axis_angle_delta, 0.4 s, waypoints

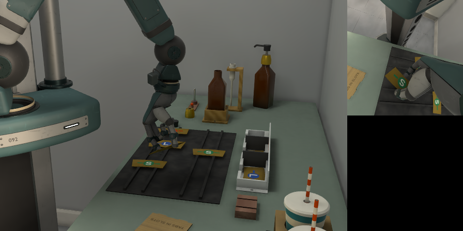R 236 316 110, 56 0 -83, -82 -16 -56, 25, tips 15 19 124, 15 74 125, 7 44 68. Base. Camera 991 -295 526, -72 61 -33, 64 77 0

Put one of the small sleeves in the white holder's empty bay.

position: 0.0 0.0 0.0; gripper: 1.0; thumb: 0.0 0.4 -0.1; index: 0.0 -0.4 0.0; middle: 0.0 0.0 0.1
base: 8.4 1.0 14.1
